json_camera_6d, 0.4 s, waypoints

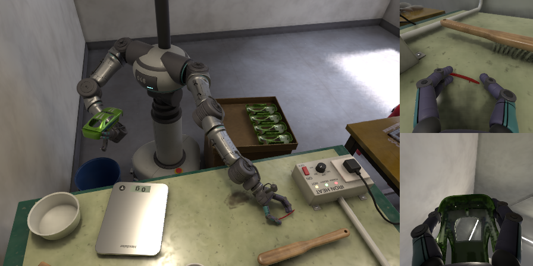R -367 0 949, -19 0 -98, 96 22 -19, 64, tips 0 -38 96, 8 37 97, -8 38 97. L 239 237 791, 68 72 -13, -69 56 -46, 36, tips 0 24 96, 8 -24 97, -8 -23 97. Camera 1491, 3 -71 -70
{"right": {"position": [-0.367, 0.000, 0.949], "rotation": [-0.217, 0.975, 0.039, 0.957, 0.220, -0.186], "gripper": 0.064, "thumb": [0.000, -0.038, 0.096], "index": [0.008, 0.037, 0.097], "middle": [-0.008, 0.038, 0.097]}, "left": {"position": [0.239, 0.237, 0.791], "rotation": [0.260, -0.402, -0.878, -0.687, 0.562, -0.460], "gripper": 0.036, "thumb": [0.000, 0.024, 0.096], "index": [0.008, -0.024, 0.097], "middle": [-0.008, -0.023, 0.097]}}

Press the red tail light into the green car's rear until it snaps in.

{"right": {"position": [-0.367, 0.000, 0.949], "rotation": [-0.216, 0.975, 0.042, 0.957, 0.220, -0.186], "gripper": 0.049, "thumb": [0.000, -0.001, 0.088], "index": [0.008, 0.007, 0.092], "middle": [-0.008, 0.007, 0.093]}, "left": {"position": [0.239, 0.239, 0.794], "rotation": [0.260, -0.401, -0.878, -0.688, 0.562, -0.460], "gripper": 0.036, "thumb": [0.000, 0.024, 0.096], "index": [0.008, -0.023, 0.097], "middle": [-0.008, -0.023, 0.097]}}
